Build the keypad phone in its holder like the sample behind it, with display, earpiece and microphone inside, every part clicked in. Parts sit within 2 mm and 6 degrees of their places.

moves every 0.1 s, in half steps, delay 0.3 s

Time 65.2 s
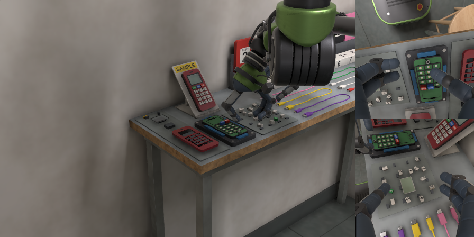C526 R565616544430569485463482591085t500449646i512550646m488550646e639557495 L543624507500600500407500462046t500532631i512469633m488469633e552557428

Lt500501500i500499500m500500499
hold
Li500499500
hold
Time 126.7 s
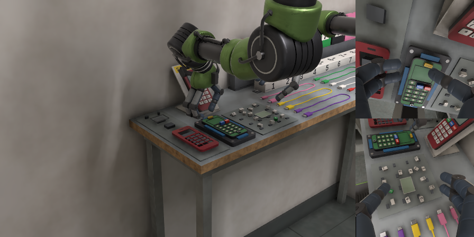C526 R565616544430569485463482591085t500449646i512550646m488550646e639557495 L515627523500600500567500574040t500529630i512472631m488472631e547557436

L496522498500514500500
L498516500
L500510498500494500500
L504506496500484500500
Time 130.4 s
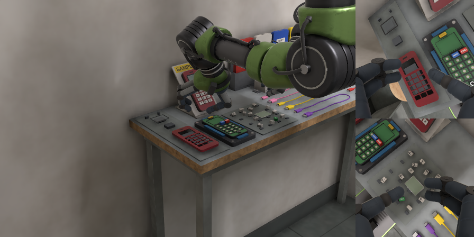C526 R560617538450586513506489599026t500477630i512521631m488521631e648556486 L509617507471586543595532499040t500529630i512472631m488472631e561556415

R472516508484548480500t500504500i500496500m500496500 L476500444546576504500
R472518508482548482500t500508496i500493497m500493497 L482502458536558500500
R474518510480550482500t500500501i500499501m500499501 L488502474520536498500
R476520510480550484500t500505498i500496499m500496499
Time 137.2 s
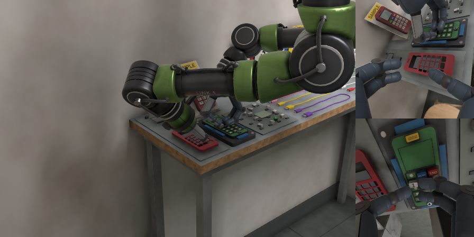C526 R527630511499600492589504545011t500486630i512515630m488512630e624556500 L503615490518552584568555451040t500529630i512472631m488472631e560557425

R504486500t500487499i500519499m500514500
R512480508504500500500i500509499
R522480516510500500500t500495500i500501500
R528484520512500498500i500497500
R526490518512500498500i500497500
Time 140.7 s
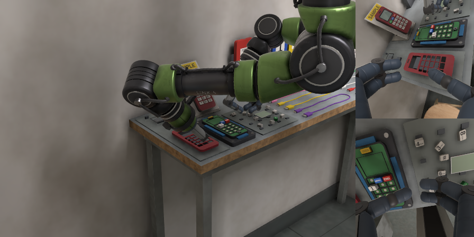C526 R545627524498600499586502550009t500488625i512515628m488514628e638557496 L503615490518552584568555451040t500529630i512472631m488472631e560557425

R584512556498488502500i500502502m500502502
R570514544498490502500
R550514532i500501501
R528510516500496500500
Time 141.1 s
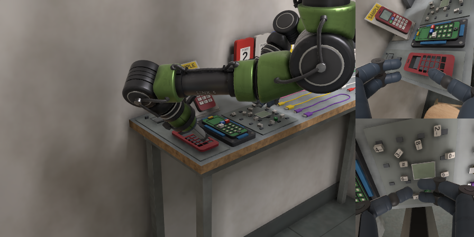C526 R560627535496600498582505556007t500488627i512513629m488512629e643557493 L503615490518552584568555451040t500529630i512472631m488472631e560557425

hold
hold
hold
hold
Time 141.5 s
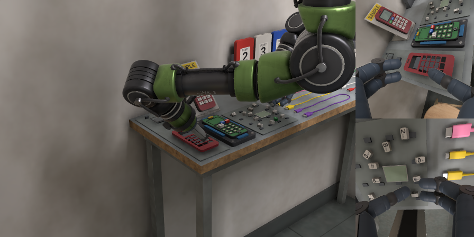C526 R570630541495600496580506560013t500485629i512514631m488514631e643557491 L503615490518552584568555451040t500529630i512472631m488472631e560557425

hold
R502510500
R502522500
R500526500
R500522498
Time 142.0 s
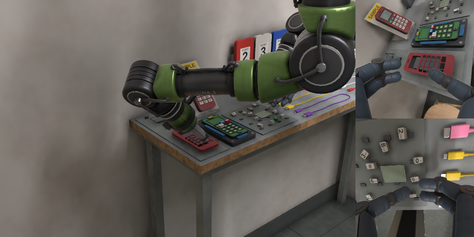C526 R570630541495600496579506560013t500485629i512514631m488514631e643557491 L503615490518552584568555451040t500529630i512472631m488472631e560557425

R500514498
R502508498
hold
hold
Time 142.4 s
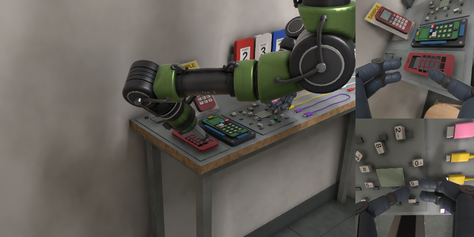C526 R570634542495600496579506560013t500485629i512514631m488514631e642557492 L503615490518552584568555451040t500529630i512472631m488472631e560557425

hold
Rt500504501i500495500m500495500
hold
Rt500505500i500495500m500495500
Rt500506500i500495500m500495500
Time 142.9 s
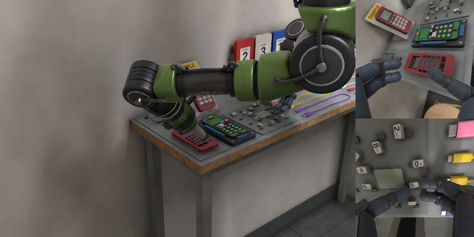C526 R570635541495600496579506560013t500485629i512514631m488514631e642557492 L503615490518552584568555451040t500529630i512472631m488472631e560557425

Rt500500499i500499500m500495500
Rt500502498i500498498m500499499
hold
Rt500502499
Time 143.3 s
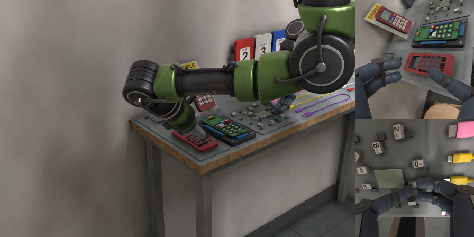C526 R570635542495600496579506560004t500489630i512510632m488509631e642557492 L503615490518552584568555451040t500529630i512472631m488472631e560557425

R502496498
R502488498
R492478490500502498500
R474468474500504498500
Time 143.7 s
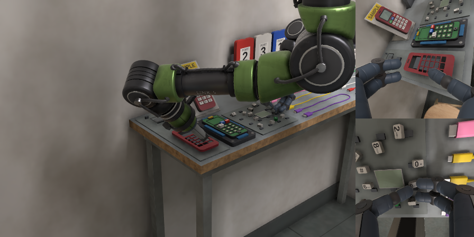C526 R570635542495600496579506560003t500489629i512511631m488507630e642557492 L503615490518552584568555451040t500529630i512472631m488472631e560557425

R450466452498508498500
R430468432498512498500
R416474418496516496500
R410480412496516496500
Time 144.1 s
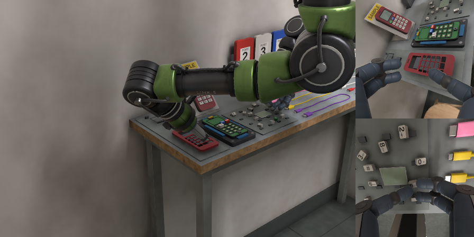C526 R568632540496600497580505560003t500489629i512511631m488508630e642557492 L503615490518552584568555451040t500529630i512472631m488472631e560557425

R408490410494516498500
R408496410494516498500
R418502420496516500500
R436504438496512500500
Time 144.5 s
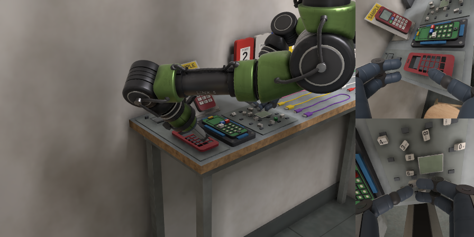C526 R555627527499600495585504553003t500489629i512511631m488508630e642557494 L503615490518552584568555451040t500529630i512472631m488472631e560557425

R460504460498508500500
R480502480
hold
hold
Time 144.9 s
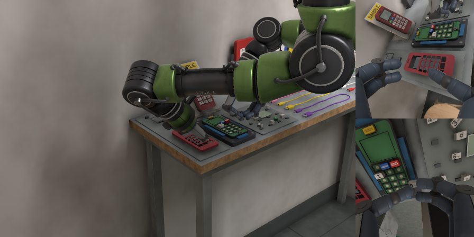C526 R540627513500600493589503545003t500489629i512511631m488508630e636557497 L503615490518552584568554451040t500529630i512472631m488472631e560557425

hold
R502506500500498502500
R502512500
R502514500500496500500
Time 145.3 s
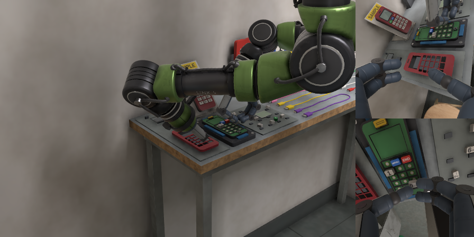C526 R537628511500600493590504543003t500489629i512511631m488508630e634557497 L503615490518552584568555451040t500529630i512472631m488472631e560557425

R502510500i500498499
Rt500501500i500499500
Rt500499500i500501500m500501500
Rt500497500i500502500m500503500
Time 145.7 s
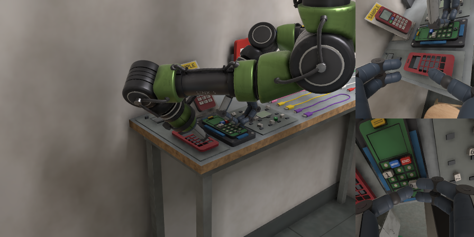C526 R537630511499600492589504545003t500489629i512511631m488508630e634557497 L503615490518552584568555451040t500529630i512472631m488472631e560557425

Rt500496500i500504500m500504500
Rm500506500
Rt500498500
hold
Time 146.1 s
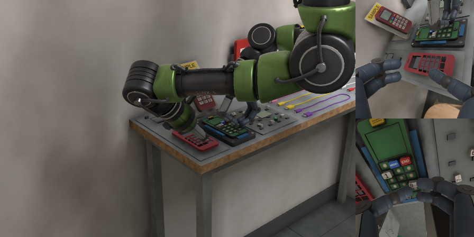C526 R537630511500600492589504545006t500487630i512512631m488509630e634557497 L503615490518552584568555451040t500529630i512472631m488472631e560557425

R502498498t500496500i500503500m500504501
R502492498t500488500i500512500m500512501
R504486500t500487500i500513500m500513501
R512480508504500500500m500510500
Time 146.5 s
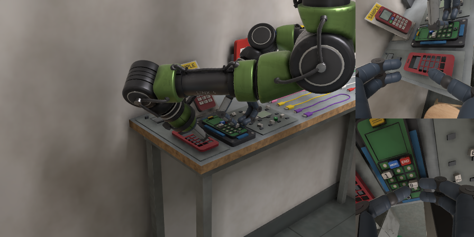C526 R537630511500600492589504545013t500485630i512515631m488514630e634557497 L503615490518552584568555451040t500529630i512472631m488472631e560557425

R522480516510500500500
R526484520512500500500
R526490518512500498500
R518494512
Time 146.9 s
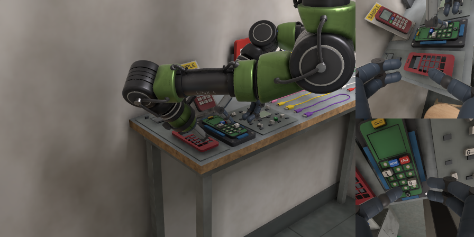C526 R538628512499600494589503545038t500472630i512527631m488527631e635557497 L503615490518552584568555451040t500529630i512472631m488472631e560557425

hold
hold
hold
R504512500
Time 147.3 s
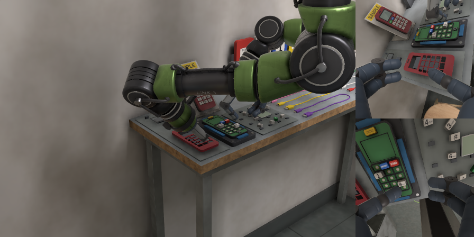C526 R542626515500600500589500545040t500471630i512528631m488528631e638557496 L503615490518552584568555451040t500529630i512472631m488472631e560557425

R506522500
R506526500
R504524500
R502524500
R504528500
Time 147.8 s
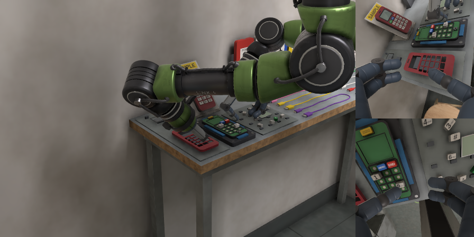C526 R542628515500600500589500545040t500471630i512528631m488528631e638557496 L503615490518552584568555451040t500529630i512472631m488472631e560557425

hold
R508524502t500497503
Rt500496504
R508520504502502496500t500495505
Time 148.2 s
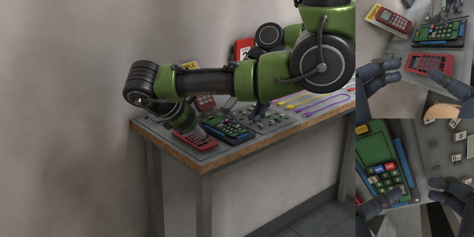C526 R542631515499600500589501545037t500474627i512528631m488528631e638557496 L503615490518552584568555451040t500529630i512472631m488472631e560557425

hold
Rt500494506
R508518502
R508502502t500493507
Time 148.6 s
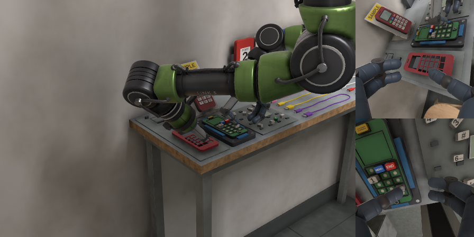C526 R542631515498600499589502545037t500474626i512528631m488528631e638557496 L503615490518552584568555451040t500529630i512472631m488472631e560557425

R508484502t500492507
R504476500
R498474498
R496478496t500501499
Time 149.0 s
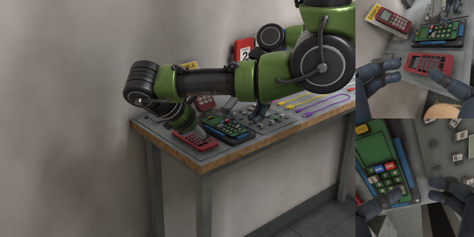C526 R542631515498600500589502545038t500473628i512528631m488528631e639557496 L503615490518552584568555451040t500529630i512472631m488472631e560557425

Rt500504497
Rt500504496
Rt500503497
hold
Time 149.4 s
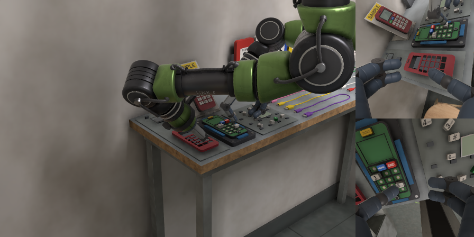C526 R542627515500600500589500545044t500466634i512528631m488528631e639557496 L503615490518552584568554451040t500529630i512472631m488472631e560557425

R498500500
R476498500
R454498502
R446502502
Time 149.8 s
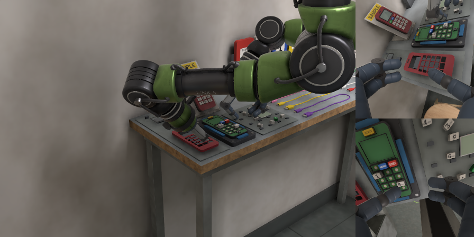C526 R542626515500600500589500545040t500471630i512528631m488528631e639557496 L503615490518552584568555451040t500529630i512472631m488472631e560557425

R452508502
R470514500
R488516500
R500518498
